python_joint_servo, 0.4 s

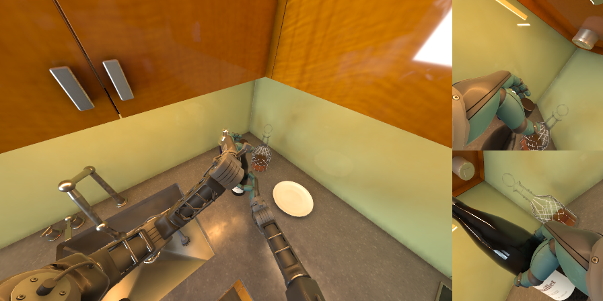R joints 53 -14 -85 28 -138 -25 -75, 618 273 122, -3 100 0, 100 3 1, 79, tips 15 4 124, 20 103 125, 4 93 126, -13 95 122. L joints 26 18 -18 120 -23 -86 108, 626 265 343, 87 -18 -46, -24 -97 -6, 60, tips 15 -9 124, 24 -84 126, 6 -84 125, -10 -40 67. Torso joints 489. Base. Camera 225 50 741, 57 44 -70, 61 -79 0
right.servo_j([0.929, -0.248, -1.480, 0.494, -2.402, -0.438, -1.311])
right.gripper.move(0.079)
right.move_thumb(0.015, 0.004, 0.124)
right.move_index(0.020, 0.103, 0.125)
right.move_middle(0.004, 0.093, 0.126)
right.move_ring(-0.013, 0.095, 0.122)
left.servo_j([0.446, 0.317, -0.307, 2.101, -0.399, -1.505, 1.894])
left.gripper.move(0.060)
left.move_thumb(0.015, -0.009, 0.124)
left.move_index(0.024, -0.084, 0.126)
left.move_middle(0.006, -0.084, 0.125)
left.move_ring(-0.010, -0.040, 0.067)
torso.move(0.489)
base.move(0.000, 0.000, 0.000)

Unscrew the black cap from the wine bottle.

right.servo_j([0.931, -0.246, -1.481, 0.500, -2.401, -0.431, -1.306])
right.gripper.move(0.064)
right.move_thumb(0.019, 0.051, 0.114)
right.move_index(0.020, 0.082, 0.129)
right.move_middle(0.004, 0.080, 0.124)
right.move_ring(-0.013, 0.091, 0.122)
left.servo_j([0.456, 0.574, -0.104, 2.092, 0.420, -1.337, 1.342])
left.gripper.move(0.058)
left.move_thumb(0.015, -0.012, 0.124)
left.move_index(0.024, -0.082, 0.126)
left.move_middle(0.006, -0.082, 0.125)
left.move_ring(-0.010, -0.040, 0.066)
